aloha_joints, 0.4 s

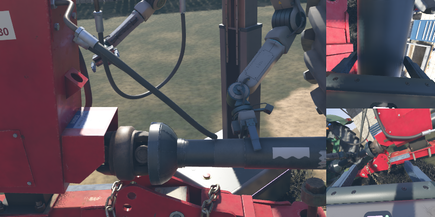R joints -11 29 65 -50 73 -100, 413 -344 812, 52 85 -7, 78 -50 -38, 110. L joints -11 13 74 -50 -46 -2, 421 502 693, 44 68 -59, 40 44 81, 110. Torso joints 890. Camera 1199 1103 1315, -54 -72 -42, -77 63 -9
[-0.186, 0.230, 1.287, -0.874, -0.795, -0.032, 1.00, -0.195, 0.508, 1.140, -0.870, 1.279, -1.749, 1.00, 0.890]

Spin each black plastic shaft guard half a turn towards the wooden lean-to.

[-0.172, 0.188, 1.180, -1.267, -0.783, 0.311, 1.00, -0.195, 0.507, 1.140, -0.870, 1.279, -1.749, 1.00, 0.890]
